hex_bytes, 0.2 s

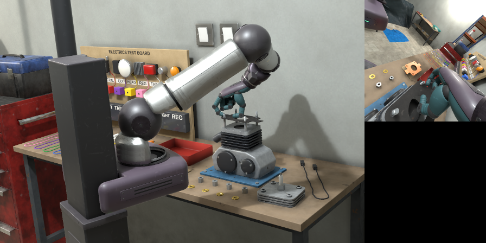R 123 457 1689, -12 99 4, -94 -13 32, 16, tips 17 25 107, 17 67 109, 6 45 63, -10 43 56, -22 41 51. Base. Camera 1451, -2 26 97, 100 7 0

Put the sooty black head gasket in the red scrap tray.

80881971C800800800FD4800800800800800800800800800800800800800800800800800800
